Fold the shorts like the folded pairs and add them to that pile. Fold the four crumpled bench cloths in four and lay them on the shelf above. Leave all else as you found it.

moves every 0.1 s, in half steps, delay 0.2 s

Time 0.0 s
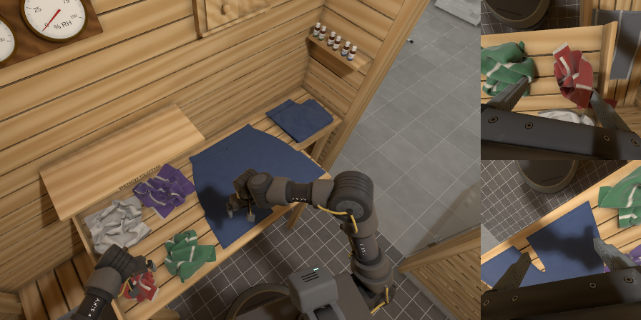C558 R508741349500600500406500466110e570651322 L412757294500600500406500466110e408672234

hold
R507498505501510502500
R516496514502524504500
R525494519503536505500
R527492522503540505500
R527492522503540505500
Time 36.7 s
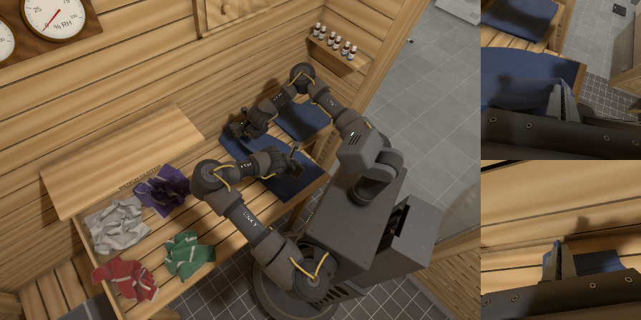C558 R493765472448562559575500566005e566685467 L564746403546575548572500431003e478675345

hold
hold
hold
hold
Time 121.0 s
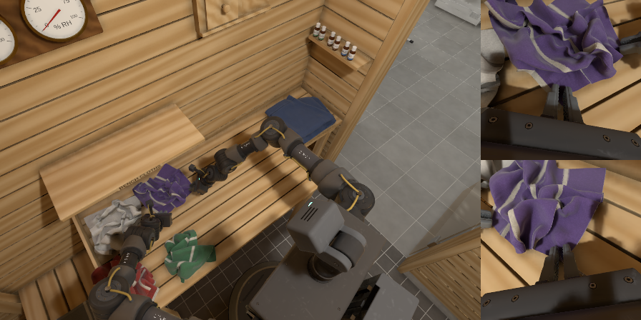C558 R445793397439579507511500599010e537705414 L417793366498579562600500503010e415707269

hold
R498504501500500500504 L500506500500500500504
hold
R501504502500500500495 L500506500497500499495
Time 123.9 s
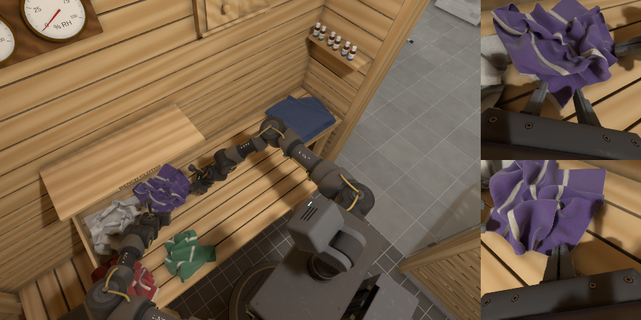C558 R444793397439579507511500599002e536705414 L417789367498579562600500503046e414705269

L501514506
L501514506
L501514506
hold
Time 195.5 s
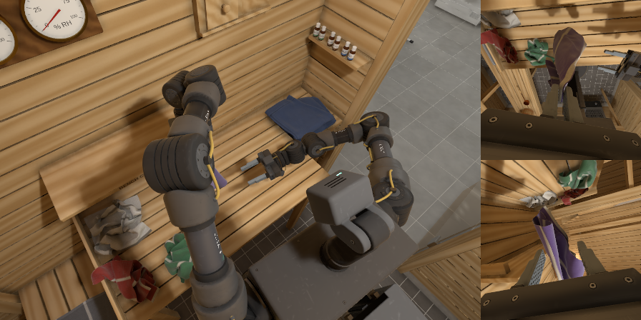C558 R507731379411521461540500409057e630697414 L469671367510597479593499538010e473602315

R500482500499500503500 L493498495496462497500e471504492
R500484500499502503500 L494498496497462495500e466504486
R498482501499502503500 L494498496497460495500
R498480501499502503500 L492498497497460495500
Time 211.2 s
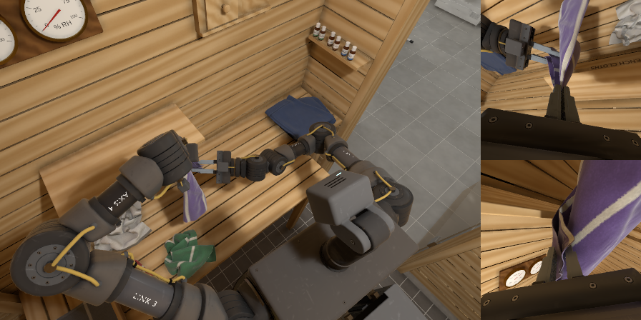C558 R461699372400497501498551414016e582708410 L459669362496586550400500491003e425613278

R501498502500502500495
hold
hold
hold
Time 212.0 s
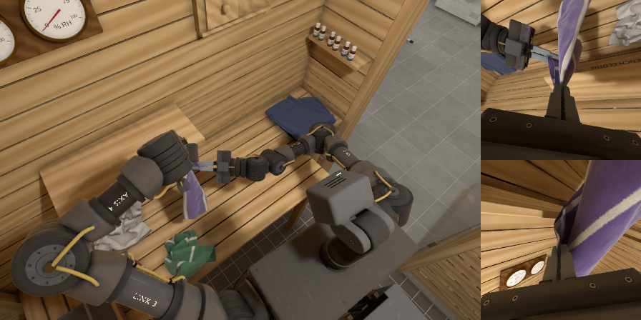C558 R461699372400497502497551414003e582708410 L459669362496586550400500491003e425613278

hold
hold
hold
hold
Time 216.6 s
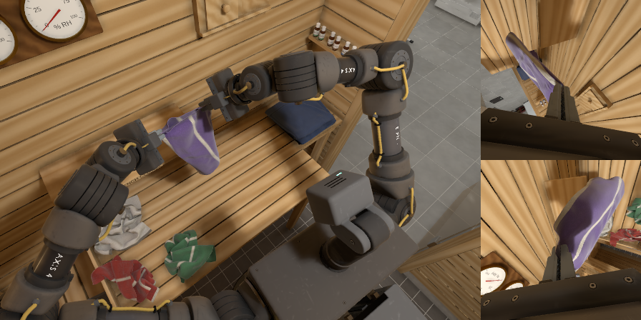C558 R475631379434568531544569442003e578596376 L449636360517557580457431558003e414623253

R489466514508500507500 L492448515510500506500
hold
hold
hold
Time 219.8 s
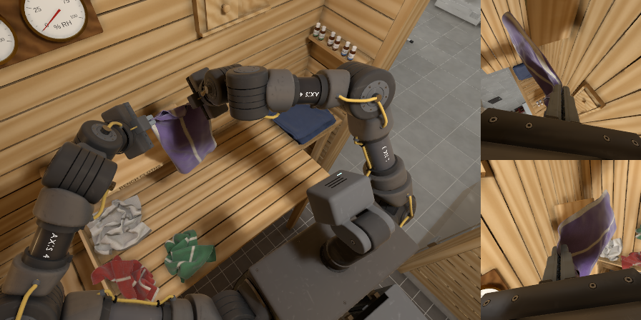C558 R469636386458575551545566441003e559594353 L444633366518559579455434560002e416620258

R504500503
R505498502500500500500 L507498501
hold
hold
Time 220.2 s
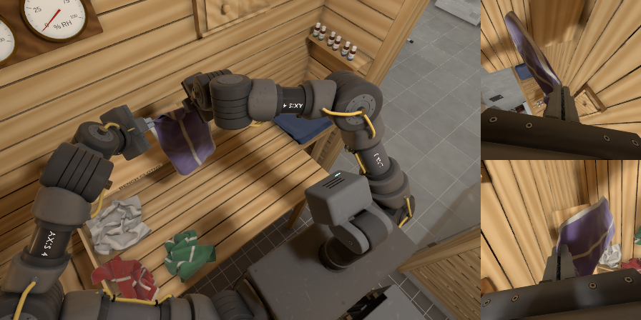C558 R468639386464576553546564439003e554596349 L443635366519560578454436561002e416621258

hold
hold
hold
hold
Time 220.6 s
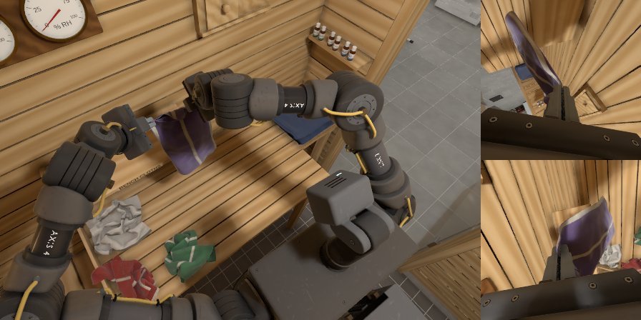C558 R468639386464577553546564439003e554596349 L443635366519560578454436561002e416621258

hold
hold
hold
R487504500 L481506498
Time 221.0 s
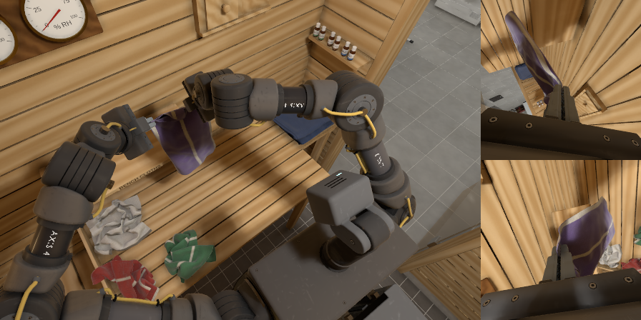C558 R468639386464576553546564439003e554596349 L443635366519560578454436561002e416621258

R484506499 L466512499501500502500
L468510498
hold
hold
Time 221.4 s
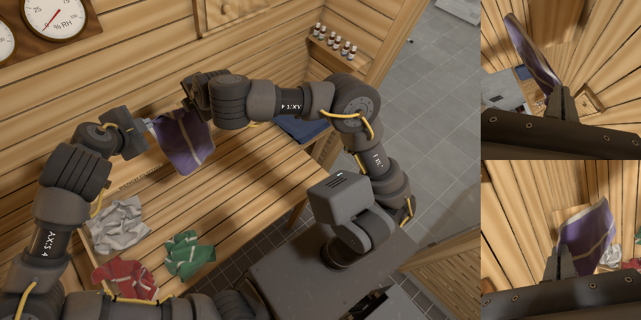C558 R466639386464577553546564439003e552597348 L440636366519560578454435561002e415623258

hold
hold
hold
hold
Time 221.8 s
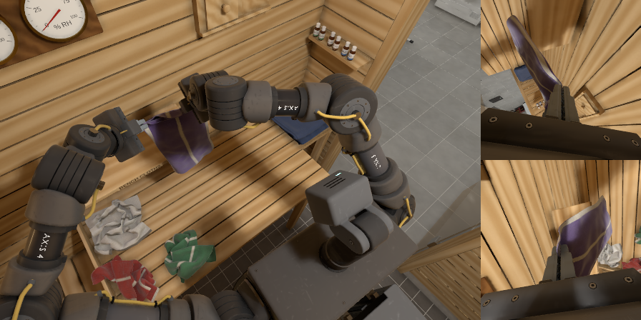C558 R466639386464577553546564439003e552597348 L438636366518560578454435561002e414623257

hold
L500500500
hold
hold
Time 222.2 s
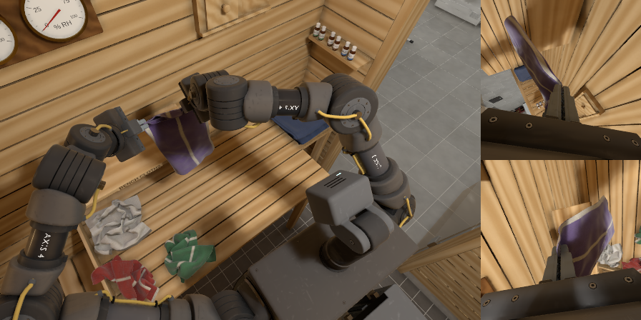C558 R466639386464577553546564439003e552597348 L438636366518560578454435561002e414623257

hold
hold
hold
hold
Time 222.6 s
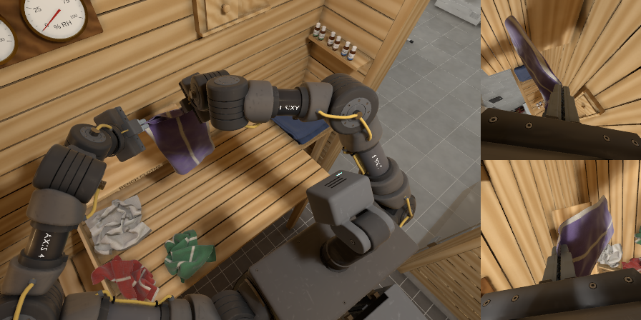C558 R466639386464576553546564439003e552597348 L438636366518560578454435561002e414623257

hold
R503500501 L503500501
R504500503 L504500503 B500500502
R506500504500502500500 L505500506500502500500 B500500505
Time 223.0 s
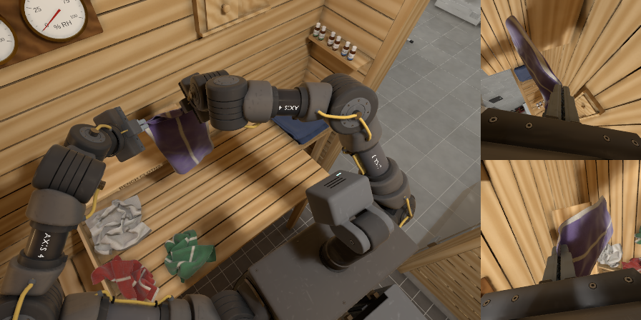C558 R466639386464577553546564439003e552597348 L438636366518560578454435561002e414623257

R507498505 L505498506 B500500509
R508498507 L506498508500502500500 B500500512
R512498510502502499500 L508500512500502500500 B500500515
R518500513500504500500 L513500518500504500500 B500500518
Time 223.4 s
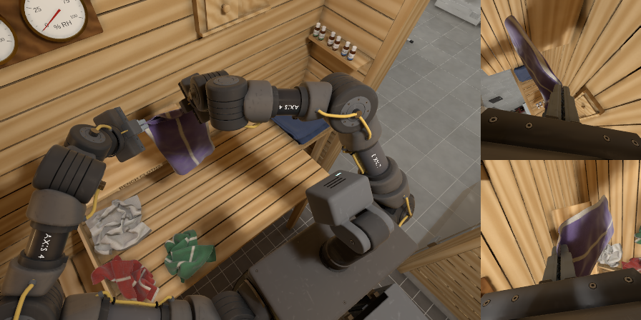C558 R465639386464576553546564439003e552597349 L438636366518560578454435561002e415623256

R522500518500506500500 L519500524500506500500 B500500520
R527500522500508500500 L522500529500508500500 B500500520
R531500527500508500500 L524500535500508500500 B500500521
R532500529500508500500 L527498536500508500500 B500500522
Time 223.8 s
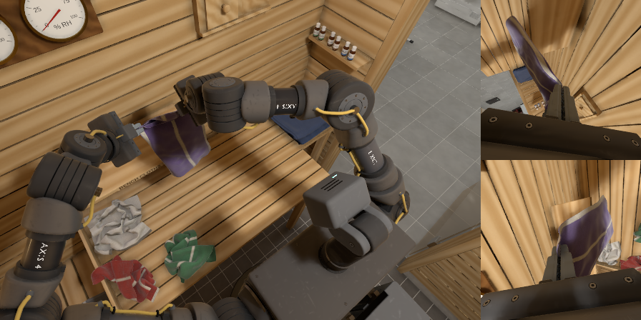C558 R463639383462576552548565441003e550596350 L436636362516560578452435559002e416622252

R533500530500508500500 L527498536500508500500 B500500523
R535500529500510500500 L528500538500508500500e507490532 B500500523
R535500529500510500500 L526500538502508499500e508490534 B500500522
R535500529500510500500 L529500539502510499500 B500500520
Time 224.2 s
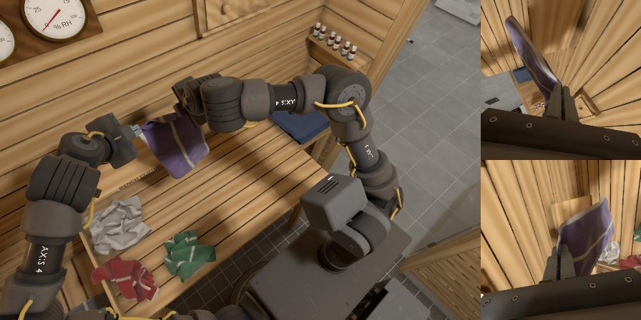C558 R462639382461576552548565441003e549595354 L435636361515560578452435559002e419621250

R534500532500510500500 L529500539500510500500 B500500518
R533500530499508498500 L526500538500508500500 B500500516
R530500529499508498500 L524500535500508500500 B500500513
R528500524502506499500e518490509 L522498529500506500500 B500500510
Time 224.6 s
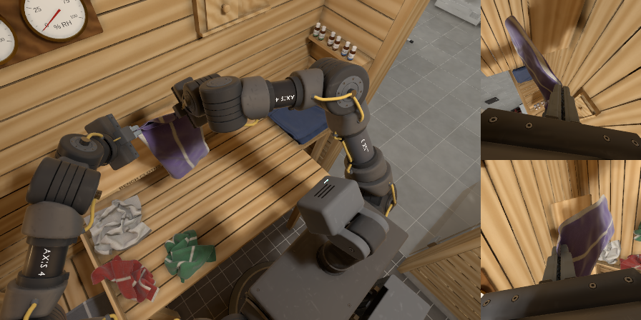C558 R461639382461576552548565441003e548594358 L435636361516560579452435559002e422619248

R523498520502506499500 L519498524500506500500 B500500507
R520498512500504500500 L516500519 B500500505
R514500511500504500500 L512500514500504500500
R512500510 L509500513
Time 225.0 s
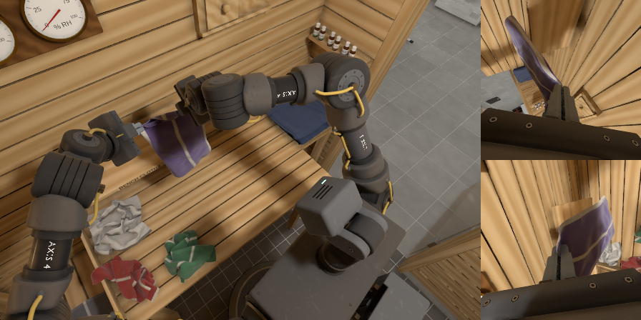C558 R463639384463576553548565441003e549592360 L436636364517560578453435560002e424618250

R509500509500502500500 L505500511500502500500
R505498506 L505500506
R504500503500502500500
R502500499
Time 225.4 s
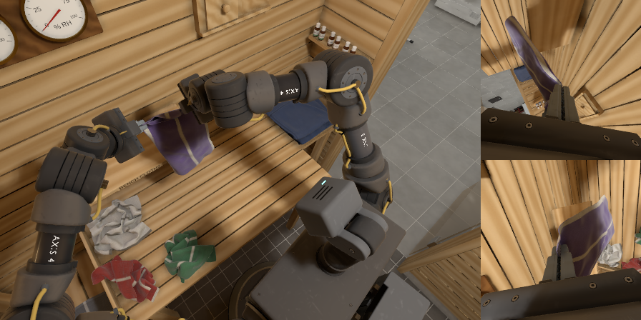C558 R465639386463576554547565440003e550592361 L438637366518560578454435560002e424618252

hold
hold
hold
hold
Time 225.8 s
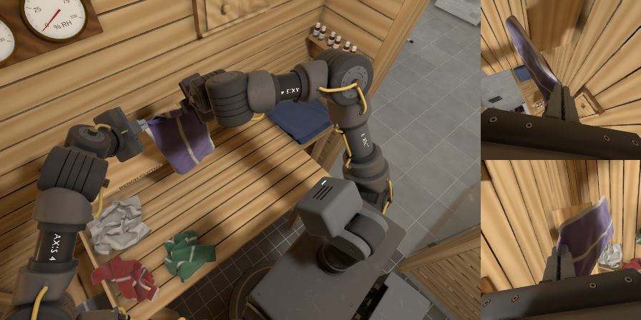C558 R466639386464576554546565439003e550592361 L438636366518560578454435560002e424618252

hold
hold
R479506502504496507500e499500498 L485504501506500504500
R457512504507494514500e496502500 L467510505512500510500
R445516507510492520500e492506506 L456514511515500512500
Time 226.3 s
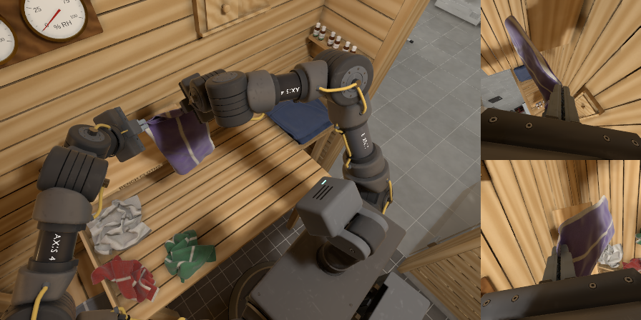C558 R466639386463576554546565439003e550592361 L438636366518560578454435560002e424618252

R445514514511490521500 L454512516517500512500
R453510526511492517500 L461508524514500511500
R462506537509494513500 L468504534512500510500
R469502540506498508500 L472502539508500507500
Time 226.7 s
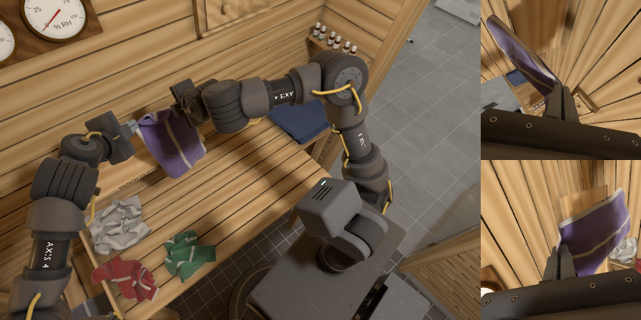C558 R455642388452567556540574447003e549593363 L430639368514553584459426553002e421623250

R471502541505500506500 L472504539507500505500
R471502539504500504500 L471504539506500504500
R468504539506500504500 L470502538506500504500
R468502539506500504500 L470502538
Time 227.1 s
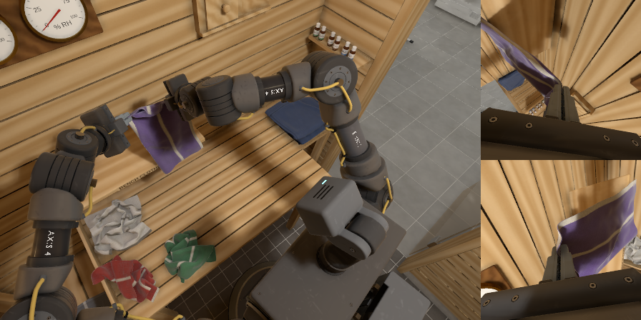C558 R449643396447562558537579450003e546596366 L424640376512549587463421549002e420625255

R471500539504500504500 L471500539504500503500
R473498540504500504500 L471500541504500504500
R475500539 L471500541
R471500537504500503500 L471500539504500503500
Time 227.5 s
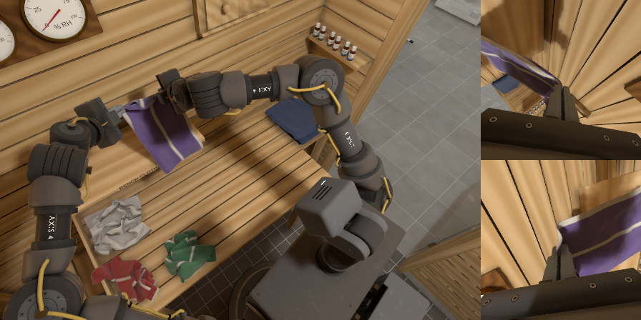C558 R442643404446559560535581453003e541600369 L418640383511546588465419547002e421627262

R472500534504500504500 L471498537504500503500
R482498522 L480500523504498503500
hold
hold
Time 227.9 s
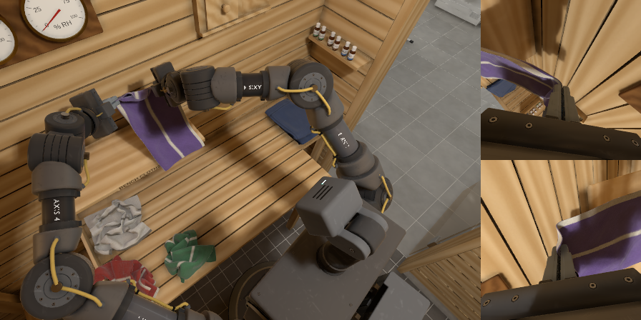C558 R437644411445556562534583455003e537604370 L412640391511545589466418546002e423628270

R503498496
hold
hold
hold
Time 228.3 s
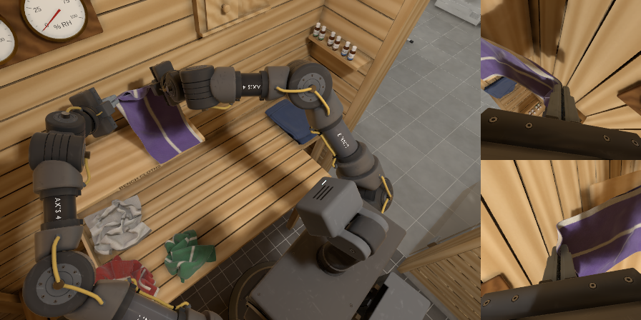C558 R437643412445556562533583455003e537605371 L412640392509544589466417545002e423628271

R499502503 L497502504
hold
hold
hold
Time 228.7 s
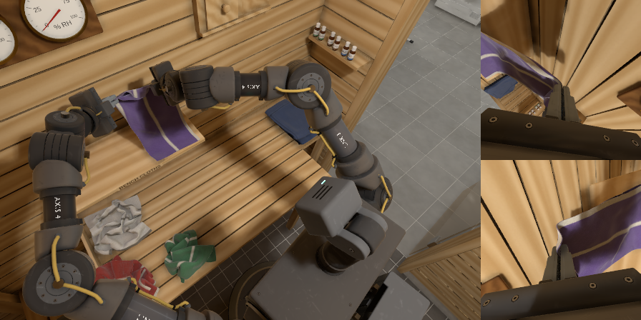C558 R437644412445556562533583455003e536605371 L412640392510544589466417545002e423628271

hold
hold
hold
hold
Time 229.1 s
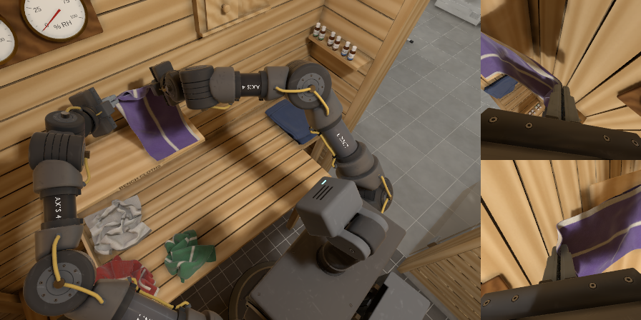C558 R437644412445556562533583455003e536605371 L412640392510544589466417545002e423629271

hold
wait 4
R497500499 L499498498
R489500496 L489498496
R479500493 L477498494503500501500
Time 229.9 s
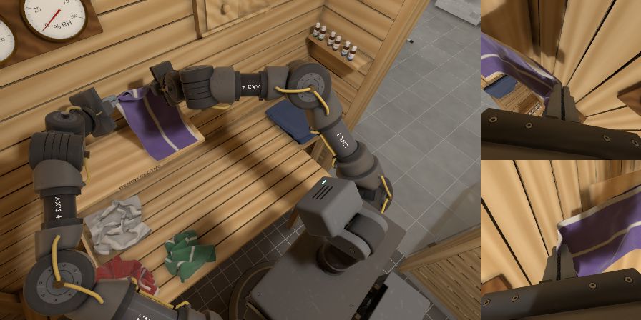C558 R437644412445556562533583455003e536605371 L412640392510544589466417545002e423629271

R472498494503500501500 L470500493
R470500497 L467502496503500501500
R475508513504500503500 L473508509504500503500
R484516526504500504500 L485516523504500504500
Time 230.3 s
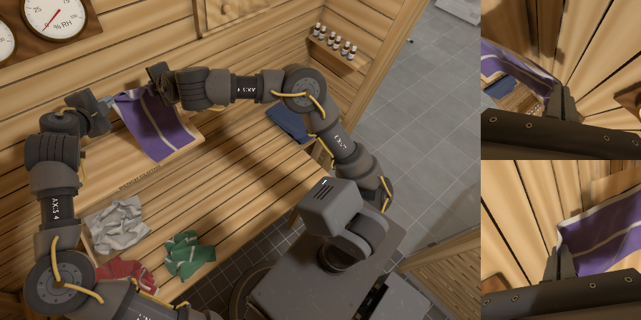C558 R433644411445556562533583455003e533607368 L408640391509543590467417544002e422629271

R496524536504500504500 L496526531
R501530538504500503500 L499530534504500503500
R502534535504500503500e503522541 L500536531504500503500e497520517
R497536530504500503500e502526539 L497538526504500504500
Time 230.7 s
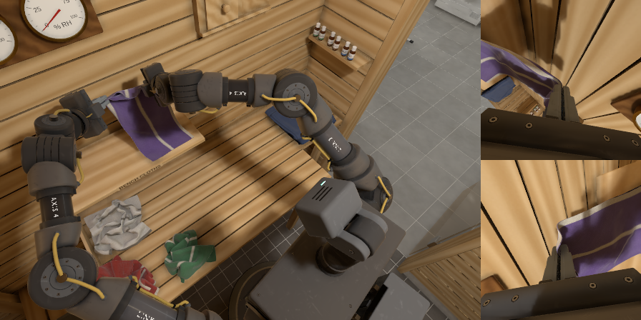C558 R429646415444553564531585457003e530610370 L404643394509542590468415542002e422632274

R492538529504500503500e495526530 L491540522504500503500
R487538527504500503500 L488540524504500503500
R482536527504500503500 L483540524
R481538525 L482540522
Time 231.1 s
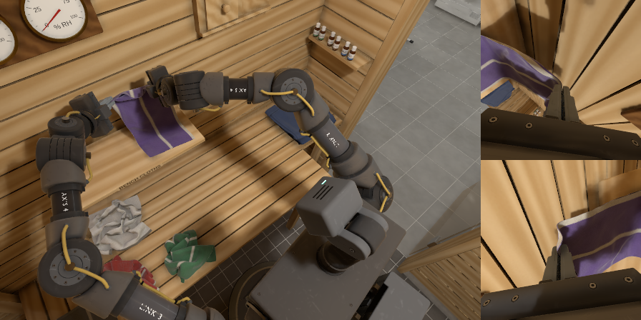C558 R429654422443551565530586459003e530615377 L404650400508540591470414540002e422636278

R481538525503500501500e483540520 L482540522503500501500
R481536525503500501500 L484540521
R481538525 L482540522
R481536525501500502500 L482540522503500501500
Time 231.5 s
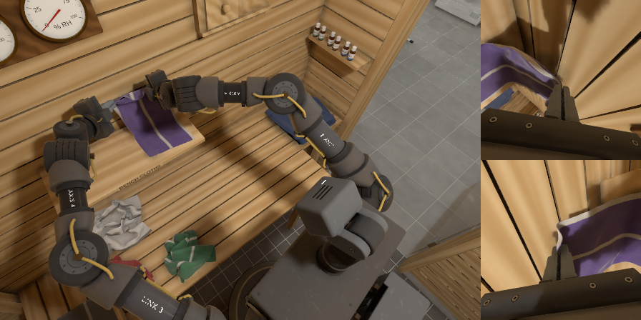C558 R425661427442549565529587461003e527621380 L400658405508539592471413539002e422642283

R481536525502500504500 L485540523504500503500
R482534522 L484538521
R488522513 L491524513
hold
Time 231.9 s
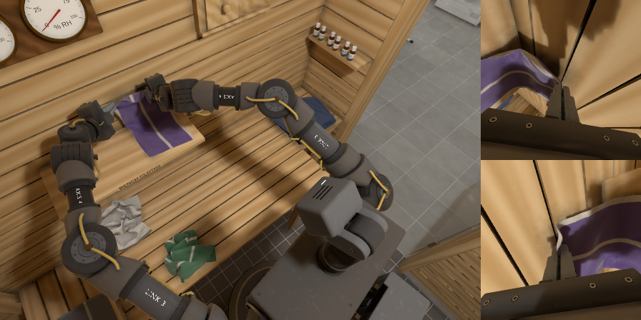C558 R422668432442548566528588461003e523629382 L397666409508537592471412538002e422648288

R502500499
hold
hold
hold
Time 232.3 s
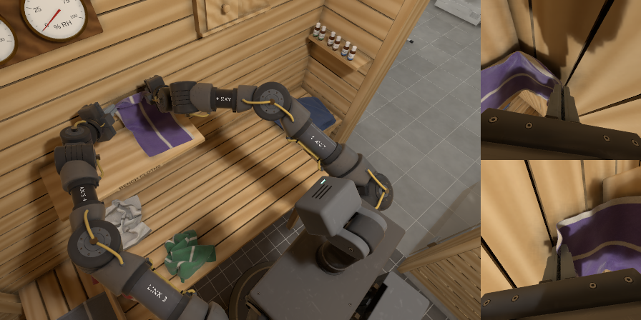C558 R420672434442547566528588462003e522631383 L395670411508537593472412537002e423650290

hold
hold
hold
hold
